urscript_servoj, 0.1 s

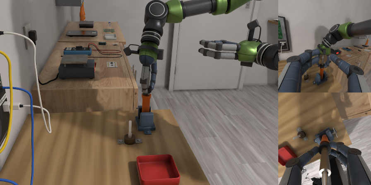R joints -11 9 69 40 -64 103, 517 -68 144, 0 0 -100, -26 -97 0, 26, tips 0 -23 146, 12 20 147, -12 20 147. L joints -40 -32 94 139 -35 -55, 355 -6 307, 93 -37 1, -37 -93 -1, 26, tips 0 22 145, 12 -21 146, -12 -21 146. Torso joints 836. Camera 544 773 491, 0 -92 -40, -100 -1 4
servoj([-0.1996, 0.1613, 1.2071, 0.6931, -1.1208, 1.7951]) # right
rq_move(203) # right
set_thumb([0.000, -0.023, 0.146]) # right
set_index([0.012, 0.020, 0.147]) # right
set_middle([-0.012, 0.020, 0.147]) # right
servoj([-0.6986, -0.5516, 1.6396, 2.4299, -0.6077, -0.9633]) # left
rq_move(203) # left
set_thumb([0.000, 0.022, 0.145]) # left
set_index([0.012, -0.021, 0.146]) # left
set_middle([-0.012, -0.021, 0.146]) # left
set_torso([0.836])

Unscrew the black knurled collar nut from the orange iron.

servoj([-0.1834, 0.2662, 1.0648, 0.7088, -1.4056, 1.3918]) # right
rq_move(209) # right
set_thumb([0.000, -0.023, 0.145]) # right
set_index([0.012, 0.018, 0.147]) # right
set_middle([-0.012, 0.017, 0.147]) # right
servoj([-0.6958, -0.5508, 1.6390, 2.4254, -0.6090, -0.9591]) # left
